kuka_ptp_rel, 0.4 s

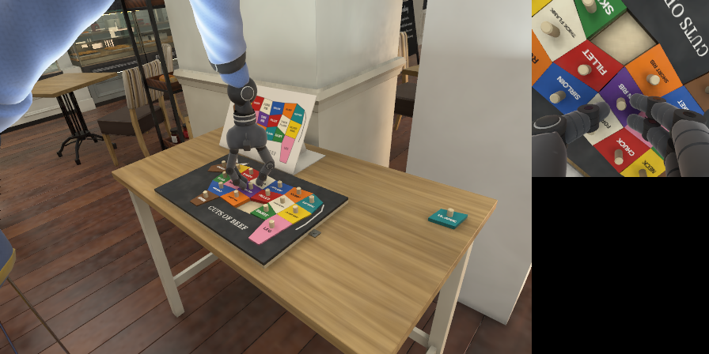R joints 7 127 -42 121 -45 18 25, 386 -724 44, -2 4 -100, 7 100 4, 24, tips 0 -26 176, 15 22 179, -15 20 178. Torso joints 563. Base. Camera -459 -751 529, 87 -2 -49, -8 -99 -10

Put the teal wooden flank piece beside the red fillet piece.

PTP_REL {A1 0.83, A2 1.19, A3 0.05, A4 0.07, A5 -0.38, A6 1.35, A7 -0.19}
GRIP(26.6)
SET_thumb({thumb_x 0.0, thumb_y 2.6, thumb_z -0.1})
SET_middle({middle_x 0.0, middle_y 1.2, middle_z -0.1})
